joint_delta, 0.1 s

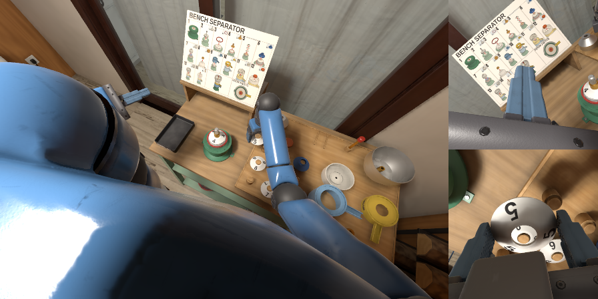R joints -34 31 76 0 -106 -11, 525 78 149, 1 0 -100, 70 -71 1, 77. L joints 82 5 142 93 -107 103, 323 410 453, 92 -33 -21, -39 -63 -67, 0. Torso joints 687. Base. Camera 86 28 852, 40 20 -90, 45 -89 0

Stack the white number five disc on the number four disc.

R455525511501461545496 L500500500500500500501 B500500500
